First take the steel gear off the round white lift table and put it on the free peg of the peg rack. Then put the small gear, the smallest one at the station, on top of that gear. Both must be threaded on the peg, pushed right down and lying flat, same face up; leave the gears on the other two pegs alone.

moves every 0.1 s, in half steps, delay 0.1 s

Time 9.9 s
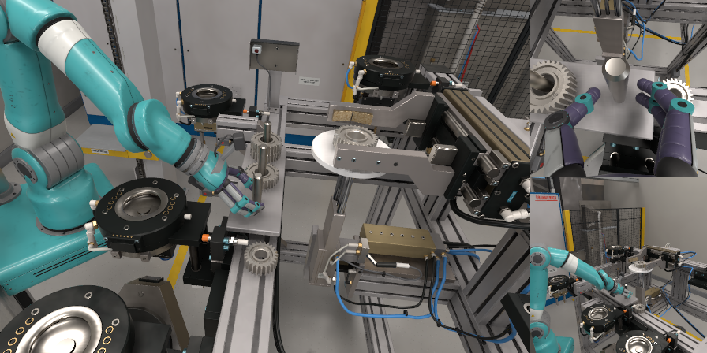C537 R500600362577564506507500400049t500468622i510531623m490531623e403531384

R470412501506500501500
R495410510506498503500
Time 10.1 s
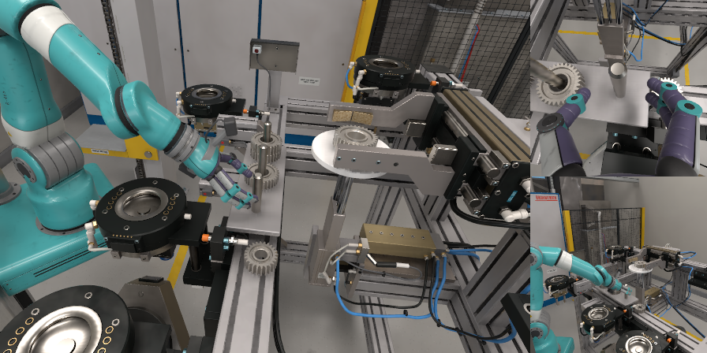C537 R496591362577564507507503400077t500454622i510545623m490545623e397530387

R526414521508498503500
R557430528508498503500
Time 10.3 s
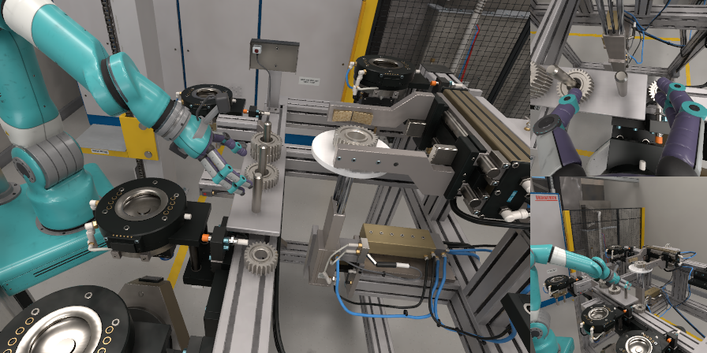C537 R496583363576564508507504400086t500449622i510549623m490550623e396530387

R577446532506498501500
R587456535506500501500
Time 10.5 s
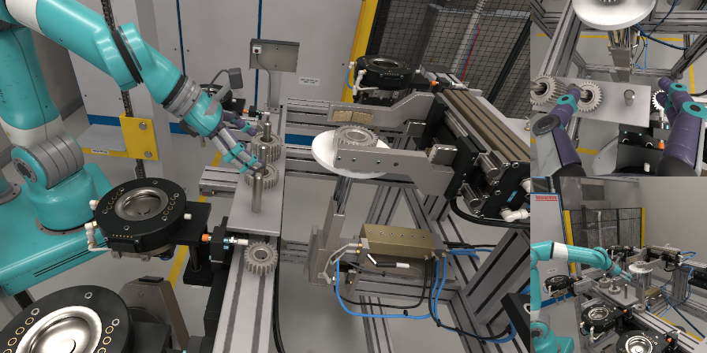C537 R504574366575565511508508401087t500449622i510550623m490550623e402530385

R589458538506500499500
R589460538506498499500
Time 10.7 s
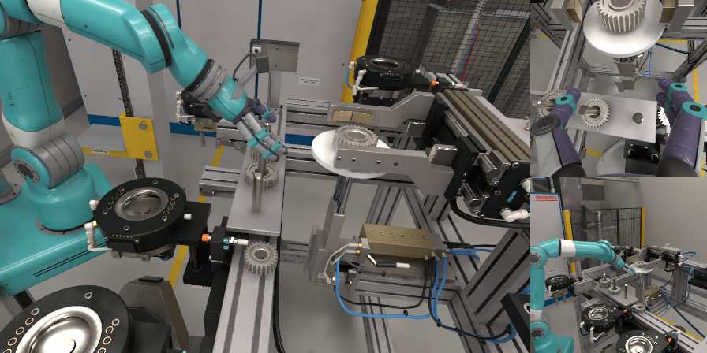C537 R513569370575565512508510401088t500449622i510550623m490550623e410532383

R589460538506498499500
R589460538506498499500
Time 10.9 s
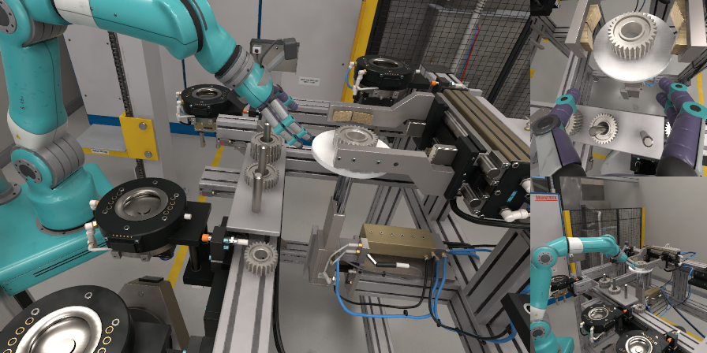C537 R520566373575565514508511401088t500449622i510550623m490550623e415533383

R585462535506498499500
R569470527
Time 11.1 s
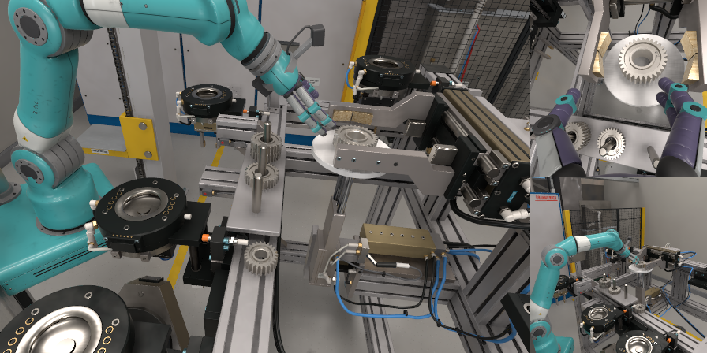C537 R532560378574565516509514401088t500449622i510550623m490550623e429539382

R550478519504500498500
R525488511
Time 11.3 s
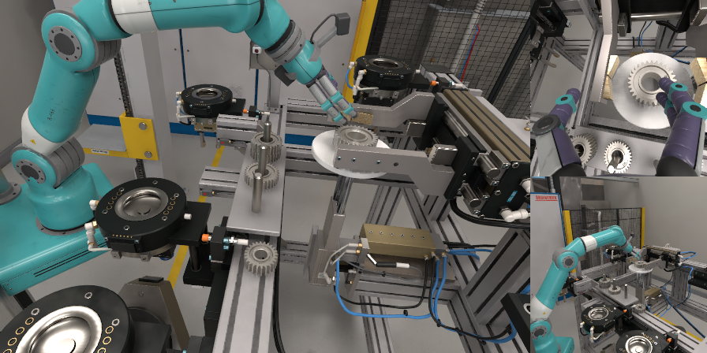C537 R537558380574565516509515401088t500449622i510550623m490550623e434542381

hold
hold
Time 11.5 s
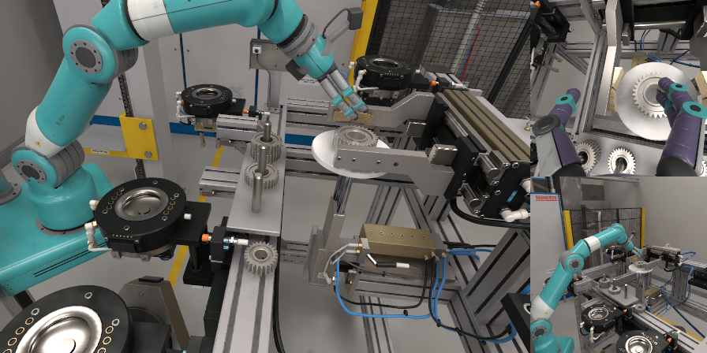C537 R541557381574565517508516402088t500449622i510550623m490550623e438545381

hold
R512524499500500498500
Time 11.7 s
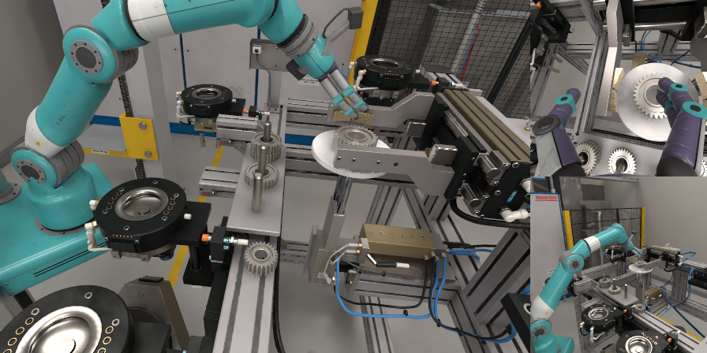C537 R540557381574565517509516402088t500449622i510550623m490550623e438545381

R522546498
R520548500
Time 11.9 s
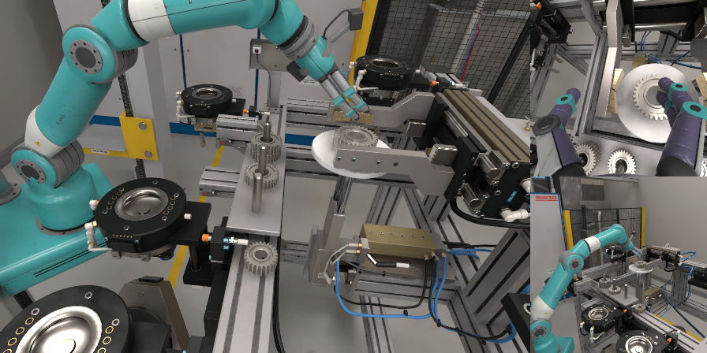C537 R541559381575564517509516402088t500449622i510550623m490550623e438545381

R510536501
R491520505
